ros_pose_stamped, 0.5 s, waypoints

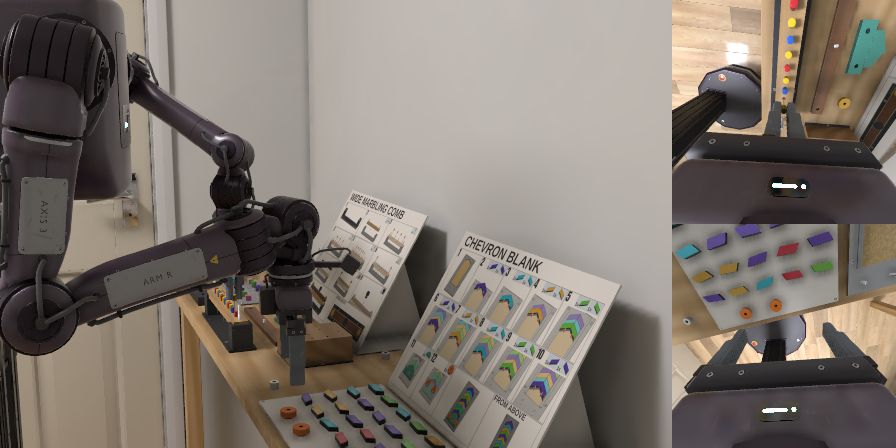R 361 -104 124, 0 0 -100, 0 -100 0, 110. L 302 399 105, 0 0 -100, 99 17 0, 8. Base. Camera 229 -1284 531, 16 97 -17, 99 -17 -1
right_pose: {position: {x: 0.3606, y: -0.1043, z: 0.1240}, orientation: {x: 1.000, y: 0.000, z: -0.001, w: 0.001}}
right_gripper: {position: 0.1100}
left_pose: {position: {x: 0.3022, y: 0.3985, z: 0.1045}, orientation: {x: 0.644, y: 0.765, z: -0.001, w: 0.001}}
left_gripper: {position: 0.0075}
base: {forward: 0.0000, left: 0.0000, turn_left: 0.000}

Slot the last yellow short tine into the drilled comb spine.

right_pose: {position: {x: 0.3603, y: -0.1045, z: 0.1240}, orientation: {x: 1.000, y: 0.000, z: 0.000, w: 0.002}}
left_pose: {position: {x: 0.3021, y: 0.3980, z: 0.0925}, orientation: {x: 0.644, y: 0.765, z: -0.001, w: 0.002}}
left_gripper: {position: 0.0000}
